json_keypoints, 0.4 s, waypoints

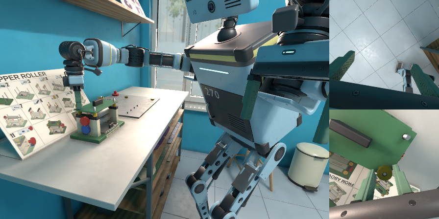R 661 -210 148, 0 0 -100, -4 100 0, 34. L 350 394 267, 19 8 -98, 1 -100 -8, 110. Base. Camera 633 557 370, -40 -86 -32, -91 41 4
{"right": {"points": [660.7, -210.2, 268.4, 661.8, -237.1, 148.4, 659.7, -183.2, 148.4]}, "left": {"points": [327.1, 384.6, 384.5, 351.1, 329.7, 261.9, 349.5, 459.2, 272.5]}, "base": [0.0, 0.0, 0.000]}

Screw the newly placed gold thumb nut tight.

{"right": {"points": [660.7, -209.6, 268.5, 661.3, -219.7, 148.5, 660.5, -199.7, 148.5]}, "left": {"points": [327.3, 384.6, 384.8, 351.2, 329.7, 262.2, 349.6, 459.3, 272.8]}}
